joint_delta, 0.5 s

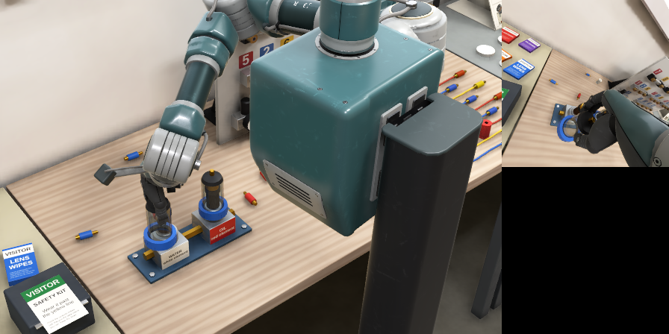R joints 83 -2 -114 114 -125 104 -31, 358 97 207, -1 -2 -100, 89 -47 0, 36, tips 15 19 124, 24 70 125, 6 70 126, -10 43 56, -22 42 51. Torso joints 859. Base. Camera -480 708 1136, 55 -55 -63, -71 -71 1

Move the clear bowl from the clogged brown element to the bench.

R425508367505206296243485t501521495i499489498m500489496r500500500l501500500 B500500500
